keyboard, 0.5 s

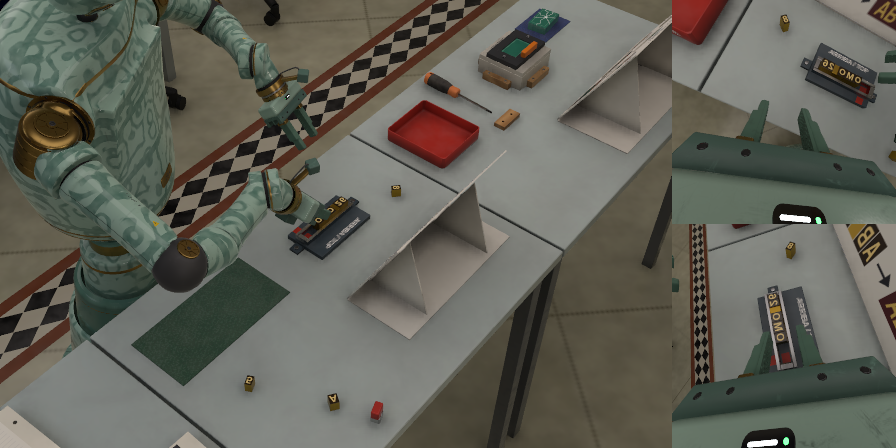R -53 1387 1380, 45 75 49, 74 -1 -67, 34. L -81 1369 1590, 52 81 -28, -46 -2 -89, 42. Base. Camera 1474, -1 72 69, 100 1 0

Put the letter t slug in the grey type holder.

R> a1 r12 s113 i1 e11 l1 z3 L> a69 f7 s101 i6 q19 j21
